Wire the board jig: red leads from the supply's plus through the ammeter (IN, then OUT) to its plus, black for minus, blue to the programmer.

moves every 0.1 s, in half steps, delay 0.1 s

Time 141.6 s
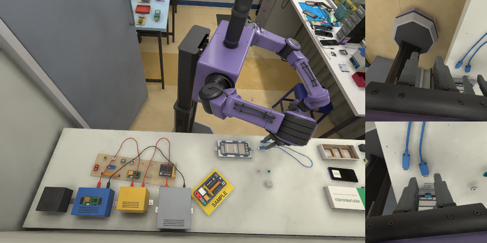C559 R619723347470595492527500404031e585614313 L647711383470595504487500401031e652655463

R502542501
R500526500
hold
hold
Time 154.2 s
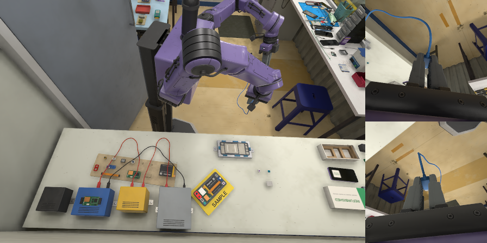C559 R584667375512595528409500542015e511570340 L619667439520595477576500565012e583628533

B499499421
B499499418
B499499416
B500499414
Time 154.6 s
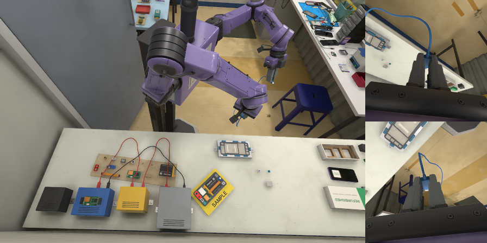C559 R569666357518595524421500561015e490570340 L618667411514595473589500546012e604628511

B500499412
B499499411
L499500498 B499499410
B499499409
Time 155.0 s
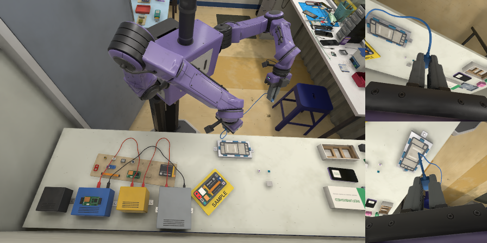C559 R549667340524595519439500579015e469570344 L610667380507595471597500522012e621628482

B499499408
R498500501 B499499409
B499499408
B499499409
